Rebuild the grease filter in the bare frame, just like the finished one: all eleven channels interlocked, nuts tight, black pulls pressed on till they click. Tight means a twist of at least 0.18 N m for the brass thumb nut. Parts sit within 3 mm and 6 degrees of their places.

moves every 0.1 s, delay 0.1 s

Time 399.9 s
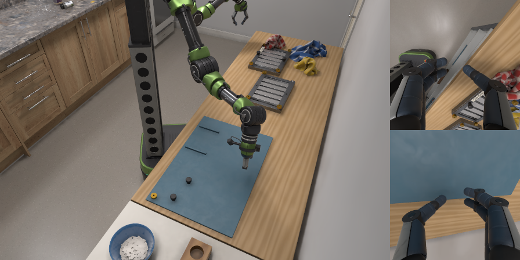C543 R547729451511597520529478593032t500475645i512525646m488525647e505668532 L576719769500600500600500503030t500524645i512477646m488477647e492686718

R427500461495502501500
R425500465495502501500
R424500467495502502500
R423500470495502502500
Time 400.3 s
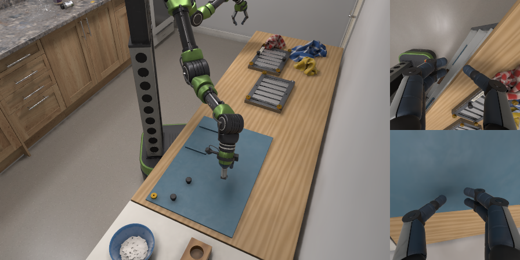C543 R525729438511598515531482594032t500475645i512525646m488525647e496668528 L575719769500600500600500503030t500524645i512477646m488477647e492686718

R422501472495503502500
R421500476495503503500
R420501479495503503500
R420501482495502504500
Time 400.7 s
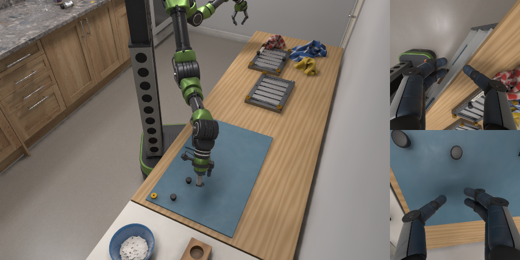C543 R501730429509599510533488593032t500475645i512525646m488525647e486668525 L576719769500600500600500503030t500524645i512477646m488477647e492686718

R419502485495502504500
R418503487495503504500
R419505490495503504500
R424510493496503504500
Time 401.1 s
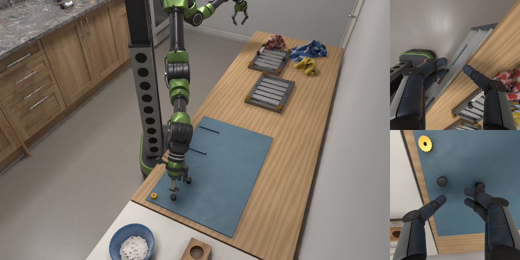C543 R476731424505600505536494593032t500475645i512525646m488525647e477668524 L576719769500600500600500503030t500524645i512477646m488477647e492686718

R431514495496502504500
R446517497497502503500
R461519499
R477517500499501502500
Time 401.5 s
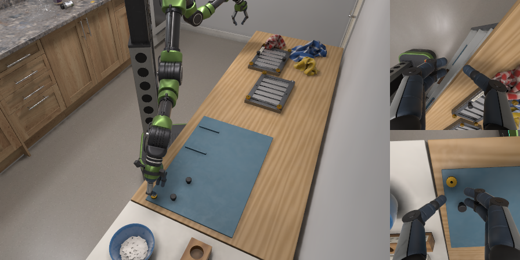C543 R456735422502600501539498592032t500475645i512525646m488525647e469667523 L575719769500600500600500503030t500524645i512477646m488477647e492686718

R488513501
R495507501
hold
hold
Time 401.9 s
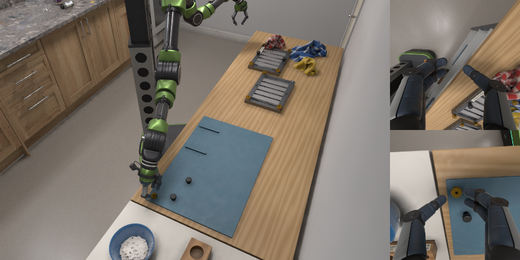C543 R452740422500600501539499592032t500475645i512525646m488525647e467666522 L576719769500600500600500503030t500524645i512477646m488477647e492686718

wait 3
R499499501
R499499502
hold
hold
